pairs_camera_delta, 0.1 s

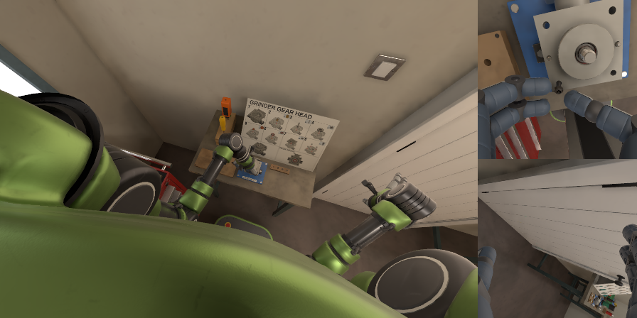R 545 119 687, 60 -18 78, 50 -68 -53, 126, tips 0 -75 146, 12 74 147, -12 74 147. L 32 54 907, 3 39 92, 82 52 -24, 12, tips 0 15 130, 12 -14 131, -12 -14 131. Base. Head 20 66. Camera 918, 0 -41 -91

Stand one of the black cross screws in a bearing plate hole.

R: position x=+0 y=+0 z=+0 index index_x=+0 index_y=+0 index_z=+0 middle middle_x=+0 middle_y=+0 middle_z=+0 | L: position x=+0 y=-1 z=-2 grip=-1 thumb thumb_x=+0 thumb_y=+0 thumb_z=+0 index index_x=+0 index_y=+0 index_z=+0 middle middle_x=+0 middle_y=+0 middle_z=+0
